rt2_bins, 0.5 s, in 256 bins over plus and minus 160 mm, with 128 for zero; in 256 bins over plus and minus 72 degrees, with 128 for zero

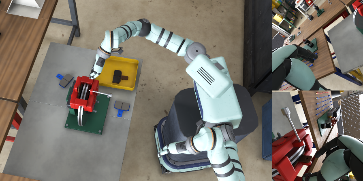R 651 -162 368, 47 -15 -87, 31 95 0, 25, tips 13 13 105, 13 65 106, 6 36 62. L 377 291 490, 0 0 -100, -100 0 0, 81, tips 13 10 103, 18 -89 104, 3 -90 105. Base. Camera 641 544 1628, -13 -42 -90, -99 15 7

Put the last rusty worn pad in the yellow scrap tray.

0 174 160 110 128 128 128 176 128 128 128 128 128 128 128 128 128 128 128 128 128 128 128 0 128 128 128 128 128 128 128 128 128 128 128 128
